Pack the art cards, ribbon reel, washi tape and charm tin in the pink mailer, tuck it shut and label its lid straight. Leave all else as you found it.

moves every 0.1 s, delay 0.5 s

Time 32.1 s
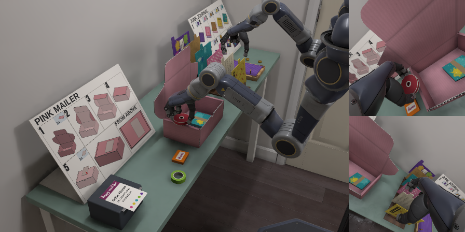C534 R561641584500600500412500548074t515502624i524591625m506591626r490541566l479539559e641642578 L507671515499600502587502451047t515486624i524424625m506425625r490457556l478459551e585657461

L502540501
L501537498
L501530498
L500519499
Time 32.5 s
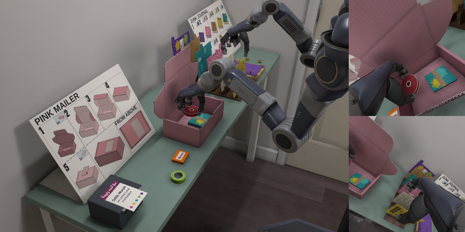C534 R561641584500600500412500548074t515502624i524591625m506591626r490541566l479539559e641642578 L515678530498600501587502451046t515486624i524424625m506425625r490457556l478459551e587656463

L500511498
L501506498
hold
hold
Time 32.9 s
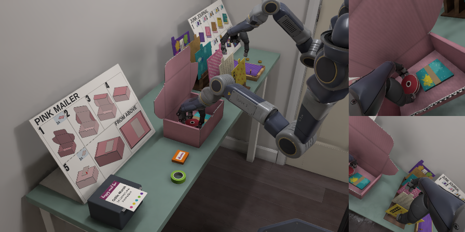C534 R561641584500600500412500548074t515502624i524591625m506591626r490541566l479539559e641642578 L515694531498600501587502451046t515486624i524424625m506425625r490457556l478459551e589658459

L499503495
L497502492
hold
L499501496
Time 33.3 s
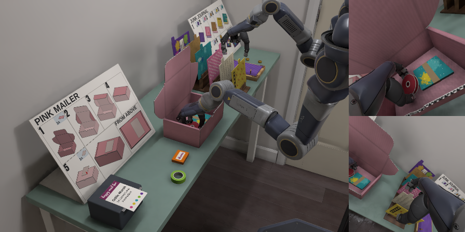C534 R561641584500600500412500548074t515502624i524591625m506591626r490541566l479539559e641642578 L515696531498600502587503451046t515486624i524424625m506425625r490457556l478459551e589658458

hold
hold
hold
hold
Lt501489499i499506499m501505499
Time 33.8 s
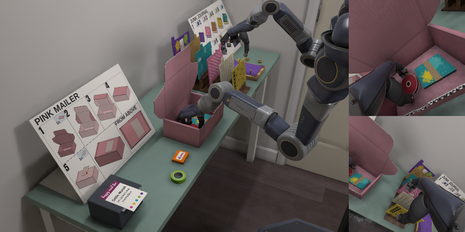C534 R561641584500600500412500548074t515502624i524591625m506591626r490541566l479539559e641642578 L514697529498600501587502451046t515486624i524424625m506425625r490457556l478459551e589658457

Lt499500500i500501500m500501500
Lt500502500i500498500m500498500
Lt500502500i500497500m500497500
Lt500503500i500496500m500496500
Lt500507500i500491500m500490500r500501502l500501501
Lt500509500i500490500m500489500r500503503l500502505
